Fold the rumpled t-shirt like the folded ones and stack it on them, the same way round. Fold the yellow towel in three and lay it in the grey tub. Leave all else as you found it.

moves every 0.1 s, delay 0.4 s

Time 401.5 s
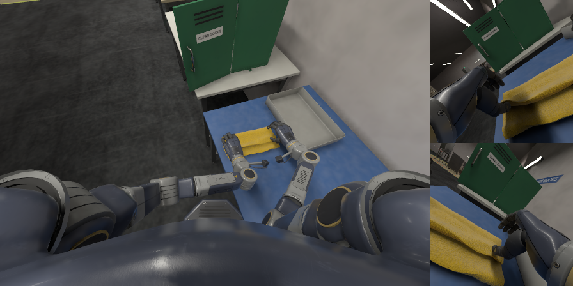C562 R575663349480581555477441578045t515517625i521577626m504576626r487577621l473579609e551630239 L522663333487581557523558422045t515483624i521424626m504423625r487423621l472421609e458625266 E500562

R503495490t500503500r500497500l500497500 L502496490t500498500m500501500r500503500l500503500
R503495488t500502500i500498500m500498500 L502494489t501493499i500504499r500506500l500506500
R502495489t500503500i500496500m500497500r500497500l500497500 L503495489499500499500t500497500i500503500m500503500r500503500l500503500
R501496496495500499500t501506499i500496499m500498499 L502496496495500497500t500495500i500503500m500502500r500504500l500504500
R499497502489499498500t500503500i500496500m500497500r500497500l500497500 L501498503491500496500t500499500i500502500m500503500r500501500l500501500
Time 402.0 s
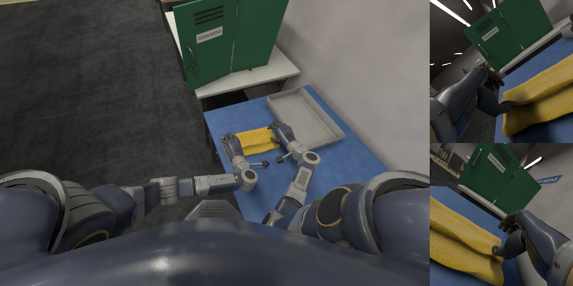C562 R576662346480581555477441578042t515519625i521576626m504576626r487576621l473578609e550630238 L523662330487581557523558422043t515482624i521424626m504424625r487425621l472423609e459625267 E500562

R497498505487499498500t500506499i500497499m500498499 L500499507488501495500t500497500m500501500
R497498505487500498500t500501500i500498500m500497500r500497500l500497500 L499498507488501495500t501491498i500505499m500503499r500501500l500501500
R497498504487500497500t500503500i500498500m500499500 L500498505488500495500t500499500i500501500m500501500
R497498504487499497500t501508499i500496500m500498500r500497500l500497500 L500498505488500495500t500495499i500503500m500502500r500503500l500503500
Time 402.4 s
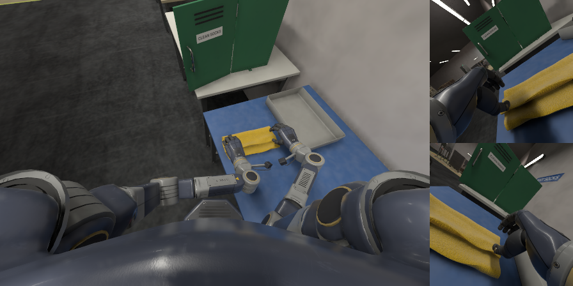C562 R577661345481587546475450583034t515523624i521571625m504573625r487573621l473575609e550630239 L524661330491587549525549417035t515477624i521428625m504427625r487429621l472427609e458625267 E500562

R498498505487499497500t500501500i500501500m500499500 L500499506488501495500t499502501m500502500
R498498505487500498500t500506499i500497500m500497500r500497500l500497500 L500500506488501495500t500499500i500501500m500501500r500503500l500503500
R498498504488500498500t499498501m500497500 L499499506488500495500t500493499i500504500m500502500
R497499504489500497500t500503500i500498500m500499500l500498500 L499498506489500495500t500501500i500499500m500499500
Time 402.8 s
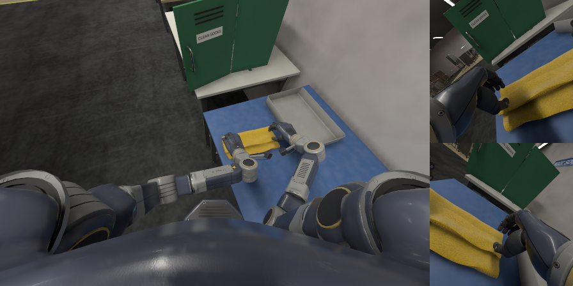C562 R576661346484595527473469591026t516529624i521568625m504570625r487569621l473572609e554630243 L524661332498595531528531409028t515473623i521431625m504429625r487431621l472429609e457625268 E500562

R497499502493500498500t501511497i500494498m500497499 L499499503493501497500t500494499i500504500m500502500
Rt500498500i500499500m500498500 Lt500503501i500501500m500503500
Ri500501501 L499499499t500498500i500502500m500501500
R500499499500500500500t499492502 Lt501490497i500506498m500503499
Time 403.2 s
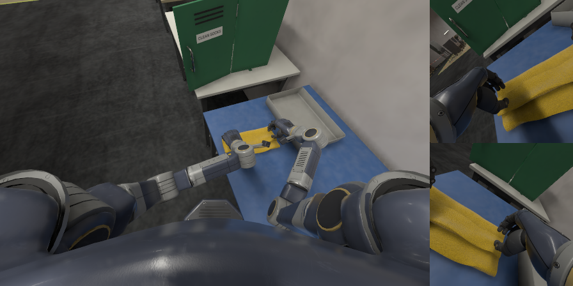C562 R575661348488599511472486595023t515529624i521566625m504568625r487567621l473569609e559629250 L525661334505599516529514405023t515469623i521434625m504430625r487433621l472431609e457624270 E500562

R500499499 Lt500502501i500499500m500502500
Rt500497500i500502500m500503500r500502500l500502500 Lt500508502i500495501m500499501r500498500l501498500
R499500499 L500501499t499511502m500498501
R499501499t500496500i500503500m500504500r500503500l500504500 Lt500507500i500495500m500496500r500496500l500496500
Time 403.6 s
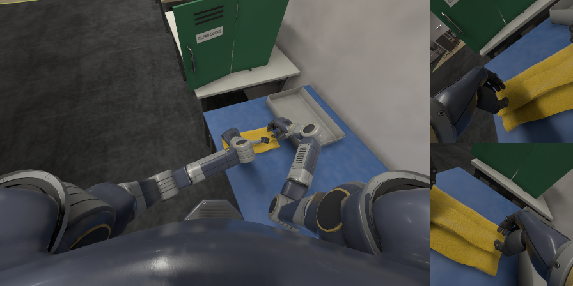C562 R575661348488599509472488595023t515528624i521566626m504566625r487567621l473569609e559629251 L525661334506599514528512405019t515468623i521436625m504432625r487433621l472431609e457624270 E500562

R499501499499500500500t500496500i500504500m500503500r500503500l500504500 L499501498t500504500i500497500m500497500
R500501498t500496500i500504500m500504500r500504500l500504500 L499502498499500500500t500503500i500497500m500497500r500497500l500497500
R499501499499500499500t500496500i500504500m500504500r500504500l500504500 L500502499t500504500i500496500m500496500r500496500l500496500
R499502499t500496500i500503500m500504500r500504500l500503500 L500501499t500504500
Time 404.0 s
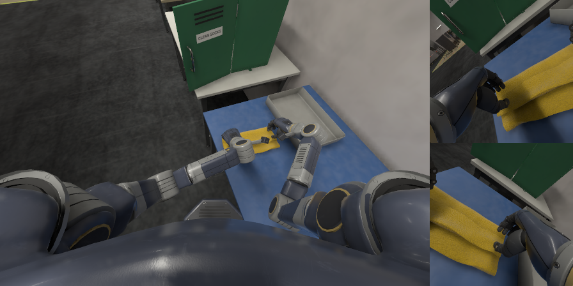C562 R575661348488599509472488595030t515525624i521569626m504569625r487570621l473572609e559629251 L525661334506599514528512405030t515475624i521431625m504431625r487430621l472428609e457624270 E500562

R499502499t500496500i500504500m500504500r500504500l500504500 L500501499t500505500i500496500m500496500r500496500l500496500
R500501498499500500500t500496500m500503500 L499502498499500500500i500497500m500497500r500497500l500497500
R500501498t500496500i500504500m500504500r500504500l500504500 L499502498t500505500i500495500m500496500r500495500l500495500
R500501499i500503500 L500501499m500497500
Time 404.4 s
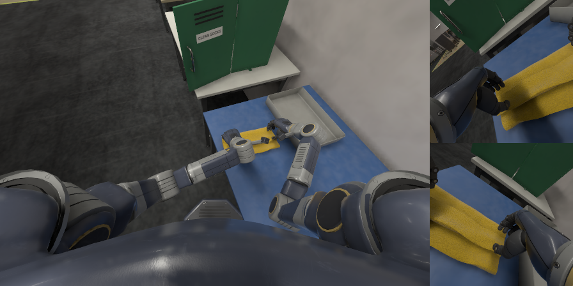C562 R575662348489599507472490595039t515520624i521574626m504574625r487575622l473576609e559629252 L525662334505599513528511405038t515480624i521427625m504426625r487426621l472424609e458624270 E500562

R499502499t500495500i500505500m500504500r500505500l500505500 L500501499499500499500t500505500i500495500m500495500r500495500l500495500
R499501499499500499500 L499502499i500497500r500497500
R499501498t500495500i500505500m500505500r500505500l500504500 L499502498t500505500i500496500m500495500r500496500l500496500
R499501499i500503500m500503500 L500502498t500503500i500497500
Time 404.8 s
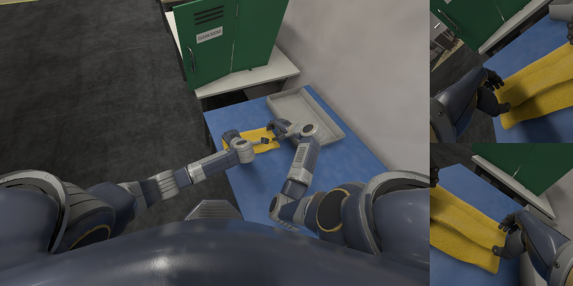C562 R576663347489599506472491596047t515516624i521577626m504578625r487578621l473580609e559629252 L525663333505599512528510404047t515484624i521422625m504422625r487421621l472419609e458624270 E500562

R500502499499500500500t500495500i500505500m500505500r501505500 L500502498499500500500t500505500i500495500m500495500r500495500l501498500
R500501499i500503500r501503500l500503500 L500501499t500503500i500497500m500497500l500497500
R500501498t501495500i500505500m500505500r500504500l500503500 L500501499t500505500i500495500m500495500r500495500l501497500
R499502498l500503500 L499501499i500497500m500497500l500496499
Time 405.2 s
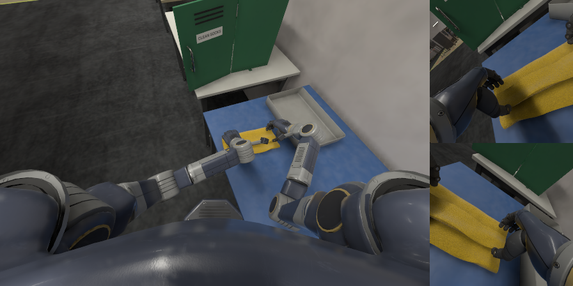C562 R576664347489599505472492596057t514511624i521583626m504583625r487584622l473585609e559629252 L526665333506599510528508404058t515489624i521417625m504417625r487417621l472414609e458624270 E500562

R499502498499500500500t500495500i500505500m500505500r500505500l500503499 L499501499499500500500t500505500i500495500m500495500r500495500l500496499
R499501499l500504499 L499502499l500497499
R500503500 L500504499
R499505499t500499500 L499506499
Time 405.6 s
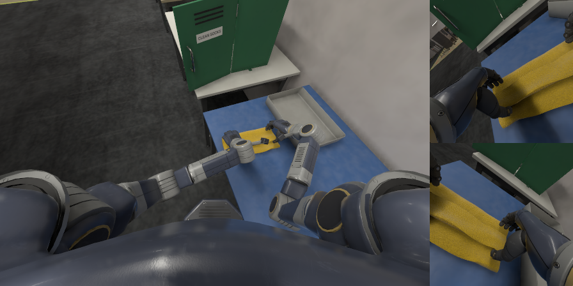C562 R576665347489599504472493596067t515506624i521588626m504588625r487588622l473589609e559629252 L526665333506599510528508404067t515494624i521412625m504412625r487412622l473410609e458624270 E500562

R499505499 L499506499
R499506499 L499506499
R499506499 L499506499
R499506499 L499506499
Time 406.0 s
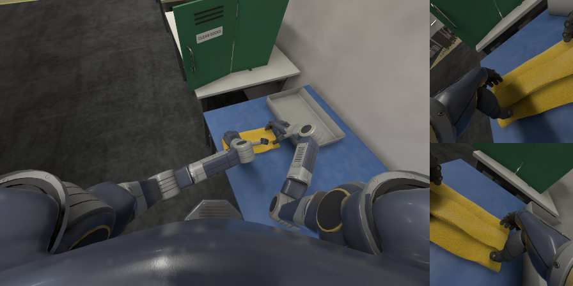C562 R576667347489599503472494596073t515503624i521591626m504591625r488592622l473593608e560629252 L526667333506599509528507404073t515497624i521409625m504409625r487408622l473407608e458624270 E500562

R499506499 L499506499
R500506499 L499506499
R500506499 L499506499
R499505499 L499506498
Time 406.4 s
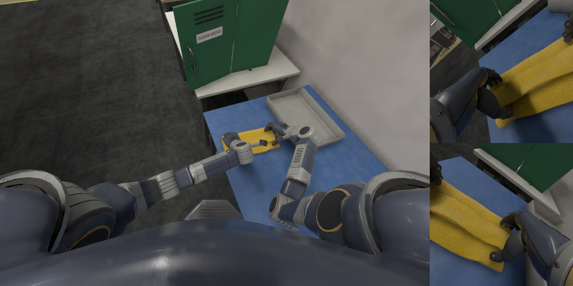C562 R576670347489599503472494596074t515502624i521591626m504591625r488592622l473593608e559629252 L526670333506599509528507404073t515497624i521409625m504409625r487408622l473407608e458624270 E500562

R499503499 L499504498
Rt500498500i500502500m500502500r500502500l500502499 Lt501503500i500498500m500498500r500498500l500498499
R499501500m500503500 L499503500
R499501501t500495500i500504499m501505500r500504500l499503499 L499503501t501505500i500496500m500496500r500496500l500497499
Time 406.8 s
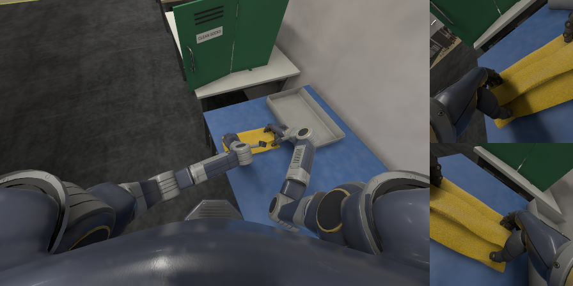C562 R576673347489599504472494596074t515502624i521591626m504591625r488592622l473593608e559629252 L526673333506599509528507404074t514497624i521409625m504409625r487408621l473407608e458624269 E500562

R499501502t500495500i499504499r500503500 L499502501t501505500i500496500m501496500l499496498
R498501502t500494500i499505499m500506500r500503500l499505498 L498502501t501506500i500495500m501494500r501495500l499495498
R498501501t499494500i500504500m500506500r500504500 L498503501t501507500i500495500m501494500r501495500
R499501501t499493499m500507500r500505500l500503499 L499502501t501509499i500494499m500493500r500494500l500495498
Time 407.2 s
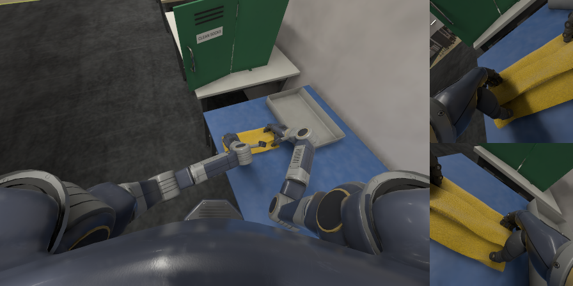C562 R576673347489599504472494596077t515501624i521593626m504593625r488594622l473593608e560629252 L526673334506599509528507404077t515499624i521407625m504407625r487406622l473407608e458624270 E500562

R499501501t500493499i500502501m500506500r500505500l500502499 L499502501t501509499i500495500m500493500r500495500
R499501501499500499500t500491498i500503500m500506500r499506500l500503498 L499503501t501510498i500495500m499493500l500496498
R499501501i500502500m500505500r499505499 L498502501i500499500
R499501501t500492498i500503500m499505500r500506499l500504498 L498502500t500508497m499494499r500497500l500497498
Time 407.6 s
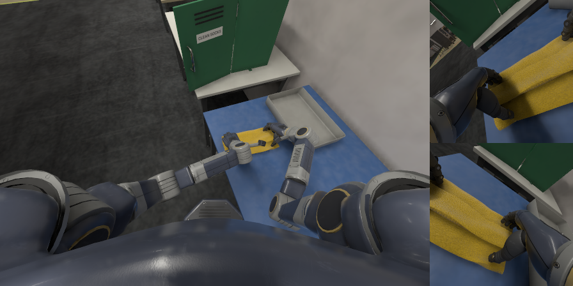C562 R576673348489599503472494596087t515497625i521598625m504599625r488598622l472598606e560629253 L526673334506599509528506404087t515503625i521401625m505402625r488400622l472403606e458624270 E500562

R499500501t499494498r500502500 L498502500499499499500t500507497i500499500r499498500
R499500501r500499500l499504498 L498502501
Rt499498499 L499501500500500500500i500496499m500498500
Rt499500499m500498500 Lt500502499i500497499m500499500r500501500
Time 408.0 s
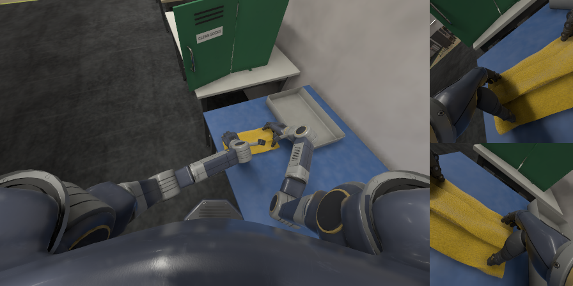C562 R576673349490599502472495596096t515488623i521603625m504606625r487606621l473599605e560629253 L525673335506599508528506404096t516511623i521400626m504395625r488396622l473400604e458624270 E500562

Rt499502500m500497500 Lt501501500i500497499m500500501
Rt500503500m500497500 Lt502499500m500501500
Rt500505501 Lt503498501
Rt500507502 Lt503497501i500501500m500502500
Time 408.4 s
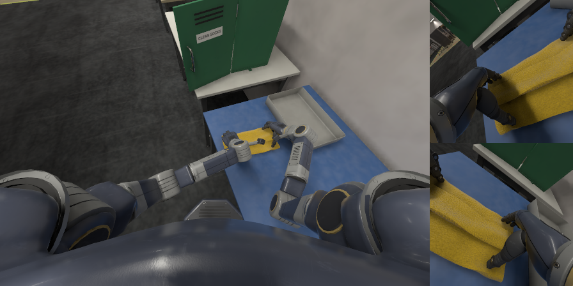C562 R575673350490599502472495596096t515486622i521603625m504607625r487604621l472602604e560629254 L525673336507599508528506404096t515514622i521397625m504393625r487396622l473401605e458624270 E500562

Rt500507502 Lt502496501
Lm500503501
Lt502496501
L498501500m500503501
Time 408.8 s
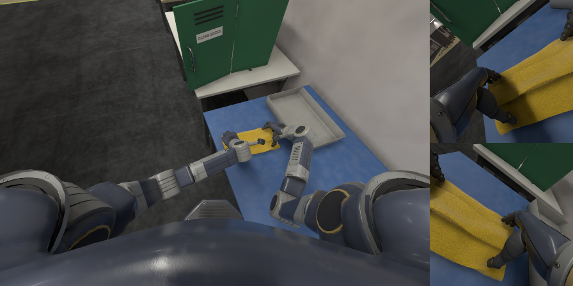C562 R575673350490599502472495596096t515490622i521603625m504604625r487604621l472602604e560629254 L525673336507599508528506404096t517512622i521396625m504394625r487396622l473401605e458624270 E500562

Lt502496501
hold
Lm500503500r500500499
Lt501497500
hold
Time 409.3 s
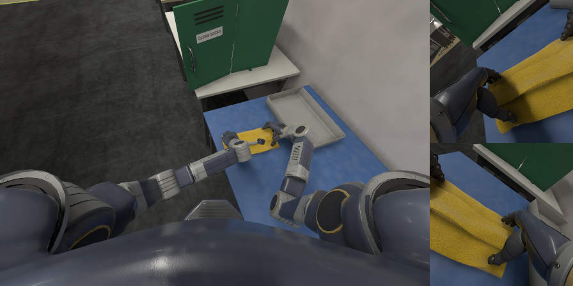C562 R575673350490600502472495596095t515494624i521603625m504604625r487604621l472602604e560629254 L525673336507599508528506404096t520508623i521397625m504397625r488397621l473401605e458624270 E500562

Lr500499500
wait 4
Lr500500501
Lm500501500
Rt500501500
hold
Lr499499500
hold
hold
hold
Lt498499501m500501501r500500499
Lt498499500
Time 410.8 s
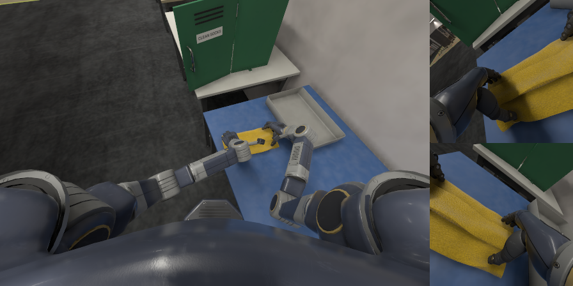C562 R575673350490600502472495596095t515494624i521603625m504604625r487604621l472602604e560629254 L525673336507599508528506404095t521506623i521397625m504397625r487396622l473400605e458624270 E500562

Lt497499500
Rt500501500
hold
Lt497498501m500501500
hold
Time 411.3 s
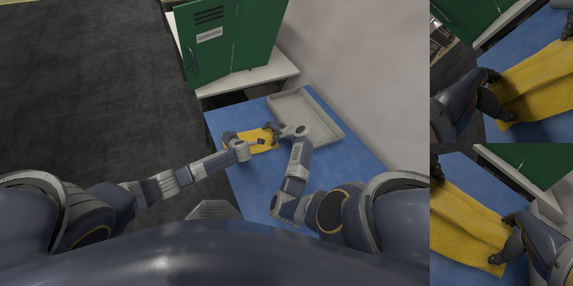C562 R575673350490600502472495596094t516494624i521603625m504604625r487604621l472602604e560629254 L525673336507599508529506404095t519507623i521397625m504397626r487396621l473400605e458624271 E500562

hold
Lt497499500
Ll499498499
hold
Lt497499500
Lm501500500
Lr500500501
Lm500500499
hold
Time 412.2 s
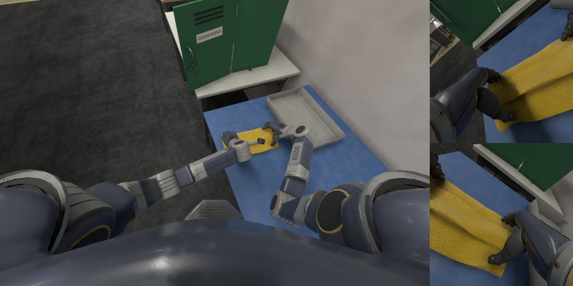C562 R575673350490600502472495596094t516494624i521603625m504604625r487604621l472602604e560629254 L525673336507599508529505404095t517506623i521397625m504397625r487396622l472399604e458624271 E500562

Lr501500500
hold
Lt497499500
Lm500500501
hold
hold
Lr499500500
Lm500501500
hold
Lr500501499
hold
hold
hold
Lr500500501
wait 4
Lr500499500
hold
hold
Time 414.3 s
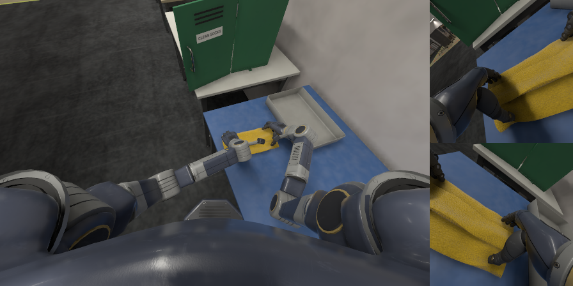C562 R575673350490600502472495596094t516494624i521603625m504604625r487604621l472602604e560629254 L525673336507599508529505404095t515506623i521397625m504397626r488396622l472399604e458623271 E500562

hold
Lm500500501
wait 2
Lr500500499
R499499499m500498500 L499501499t498498500i500501501m500501500r500501499
R499496498500500501500 L499498499
R499493498499500501500t500502501i500499500r500499500 L500494500500500499500m501502499r500501500
R499490498499500501500t500501501 L501492500500500498500r500501501
R499490497499499501500t500498501i500499500m500499500l500499500 L501491500500501498500t500500501i500501500m500501499l500499500
R499490497 L501491499499501498500t501503501
R499491497499500501500t499500500i500498500r500496500l500497501 L501492499t501500501i500503500m499502500r500503500l500502501
R499495499t500508501i500496501m500498500r500493500l500498501 L500494501500500499500r500503500
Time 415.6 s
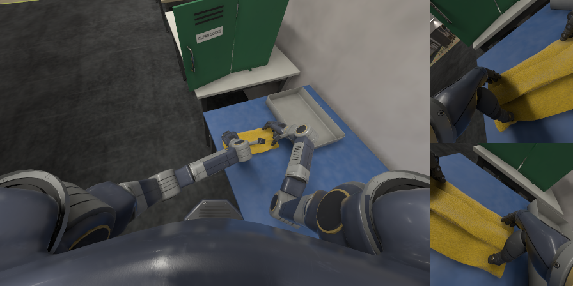C562 R575671349489599501472496596092t516495624i521602625m504602625r487603621l472602604e560629254 L526671336508599508529505404092t514504623i521398625m505399625r488397621l472399604e458623270 E500562

R499498501t500503500i500496500m500495500r500495500 L499498502t501496500i500505500m500505500r500504500l500501501
R498499502t500499500i500499500m500499500 L498499502t501496501i500502501m500502501r500504500l500503501
R498498502t500503500i500497500m500498500r500497501l499499500 L498499501t501490501i500505501m500503500r500506500l500505502
R498498502500500500500t500502499m500495500 L498499501t500499500i500499500m500501500
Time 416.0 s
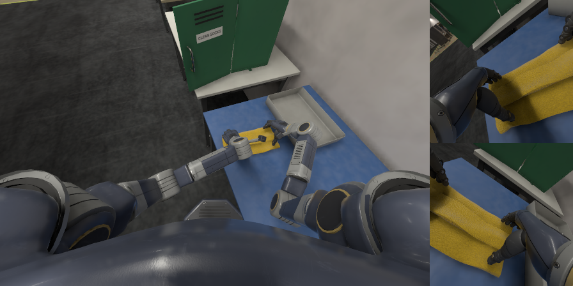C562 R575667348488599500471497596090t515496625i521600625m504601625r487599621l473596607e561628255 L526668336510599507528503404090t514505625i521401625m504400625r488400622l472400605e458623271 E500562

R498499501i500496500r500494500l499497501 L498499501t500495500i500503500m500503500r500504500l500501501
R498499501t500501499i500497499m500495500 L498499502499500500500t500502499i500500499m500504500r500503500l499500500
R498499501499500500500t500504500i500497500m500495500r500496500l500499500 L498499502t500499499i500507499m500505500r500505500l500502501
R498499502t500506500i500496500m500495500r500497500 L498500501t500499499i500507499m500505500r500505500
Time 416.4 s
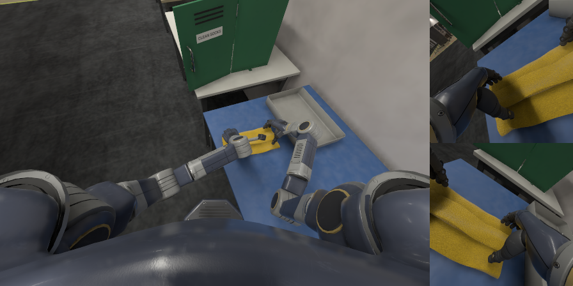C562 R575667349488599499471497596084t515498625i521597626m504599625r487595622l473594607e561628256 L526668337510599507528503404080t515499625i521405626m504403625r488405622l473407608e458623271 E500562

Rt500506500i500494500m500495500r500495500l499499500 L498500501500500499500t500496500i500504500m500505500r500505500l500505501
R498499501t500505500i500496500m500495500 L498499501t500495500i500505500m500505500r500504500
R498499501t500505500i500496500m500495500r500495500l499500499 L498499501t500495500i500506500m500505500r500505500l500504500
R498499502t500505500i500495500m500495500r500496500l499501499 L498499502t500495500i500505500m500505500r500504500l500503500
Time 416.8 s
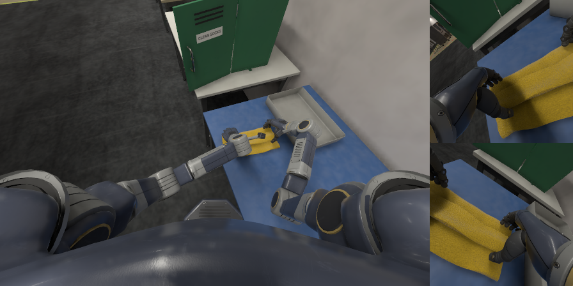C562 R574667350487599498471498596073t515503624i521592626m504590625r487590622l474587610e562628257 L526667338510599506528502404073t515498624i521410625m504409625r488411622l473409609e458623271 E500562

R498499502t500505500m500495500r500495500l499502499 L498499502499500500500t500495500i500505500m500505500r500505500l500504500
Rt500505500i500495500m500495500r500496500l499503498 L498499501t500495500i500505500m500505500r500504500l500504500
R499498501499500499500t500505500i500495500m500495500r500495500l499508498 L498499501t500495500i500505500m500505500r500505500l500504500
R498498502t500504500i500495500m500495500r500495500 L499499501t500496500i500505500m500505500r500504500l500504500
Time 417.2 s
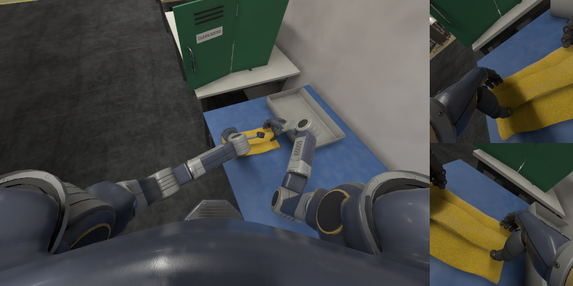C562 R574667351487599498471498596061t515509624i521585625m504584625r487584621l473583611e562628257 L525667339511599506528502404062t515492624i521417625m504415625r488416622l473415609e458623272 E500562

Rt500504500i500495500m500495500r500495500 L499499502t500496500i500505500m500505500r500505500l500504500
R498499501t500504500i500495500m500495500r500496500 L498499502t500496500i500505500m500505500r500505500l500504500
R498499501t500504500i500495500m500495500r500495500 L498498501t500496500i500505500m500505500r500505500l500504500
R498499501t500504500i500495500m500495500r500496500 L498498501499500500500t500496500i500504500m500505500r500504500l500504500
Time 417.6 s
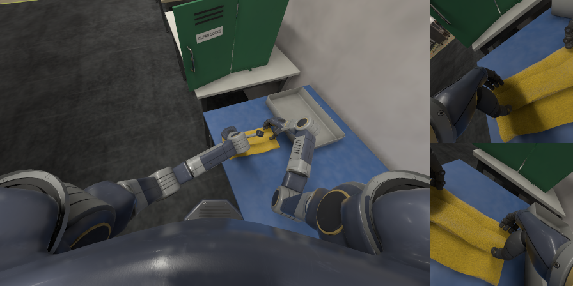C562 R573667352488599497471499596050t515514624i521580625m504579625r487579621l473586610e562628258 L525667340511599504528501404051t515487624i521422625m504420625r488421622l473420609e458623272 E500562

R498499502t500504500i500495500m500495500r500495500 L498499501t500496500i500505500m500505500r500505500l500504500
R498499502499500500500i500495500m500496500r500496500 L498500501t500496500i500504500m500505500r500504500l500504500
R498499501t500508500i500495500m500495500r500495500 L498499501t500491500i500505500m500505500r500505500l500505500
R498498501t500504500i500495500m500496500r500496500 L498499502500500499500t500495500i500504500m500505500r500504500l500505500
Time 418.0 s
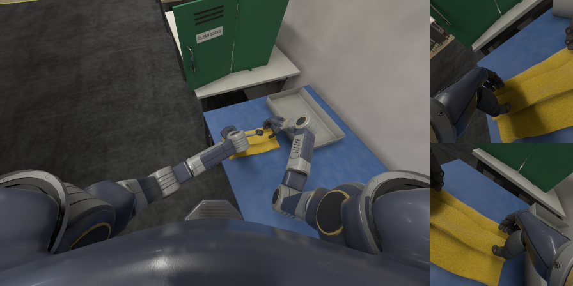C562 R573667353488599497471499596038t515519624i521573625m504572625r487572621l472590609e563627259 L524667341511599504528501404039t515482624i521428625m504427625r488428622l472425609e458622273 E500562

R498498501t500507500i500495500m500495500r500495500 L498499502t500495500i500505500m500505500r500505500l500505500
R498499501t499503500i500495500m500496500r500495500 L498499501t500496500i500504500m500505500r500504500l500505500
R499500501t499504500m500497500 L498499501t499495500
R499502501t500504500 L499502501499500500500t499495500
